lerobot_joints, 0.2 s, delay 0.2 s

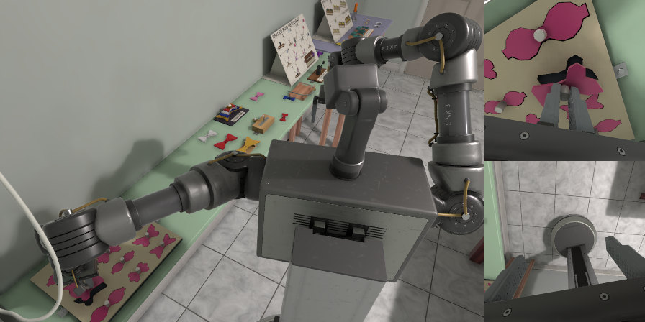R joints 148 -8 -132 98 -29 51 -158, 457 11 1310, 0 0 -100, 0 -100 0, 110. L joints 78 142 -123 93 -45 8 73, -122 698 976, 7 5 -100, -52 85 0, 13. Torso joints 881. Base. Camera -519 110 1953, 73 16 -66, 21 -98 0
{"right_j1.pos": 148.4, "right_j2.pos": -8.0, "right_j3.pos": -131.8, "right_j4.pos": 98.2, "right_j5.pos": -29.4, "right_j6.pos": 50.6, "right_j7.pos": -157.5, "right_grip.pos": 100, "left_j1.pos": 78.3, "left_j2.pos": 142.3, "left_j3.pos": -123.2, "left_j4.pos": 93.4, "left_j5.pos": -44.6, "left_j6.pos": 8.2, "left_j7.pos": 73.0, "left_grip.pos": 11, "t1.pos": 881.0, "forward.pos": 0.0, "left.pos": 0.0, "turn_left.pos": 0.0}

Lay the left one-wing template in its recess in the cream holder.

{"right_j1.pos": 148.4, "right_j2.pos": -8.0, "right_j3.pos": -131.8, "right_j4.pos": 98.2, "right_j5.pos": -29.4, "right_j6.pos": 50.6, "right_j7.pos": -157.5, "right_grip.pos": 100, "left_j1.pos": 81.0, "left_j2.pos": 141.3, "left_j3.pos": -126.0, "left_j4.pos": 91.2, "left_j5.pos": -43.7, "left_j6.pos": 7.5, "left_j7.pos": 72.0, "left_grip.pos": 0, "t1.pos": 881.0, "forward.pos": 0.0, "left.pos": 0.0, "turn_left.pos": 0.0}
